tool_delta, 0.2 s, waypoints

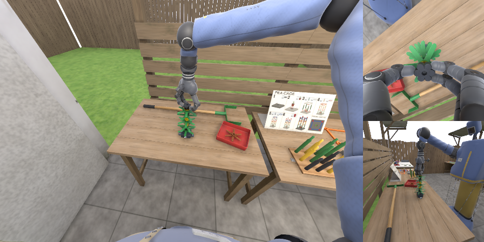R 34 432 579, 0 100 -1, -70 1 71, 32, tips 0 -29 159, 15 24 160, -15 26 160. Base. Head 1 43. Camera 688, 0 69 73, 100 0 0

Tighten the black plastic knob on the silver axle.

R500501500500500547487t500500500i500500500m500500500 B500500500 E499500
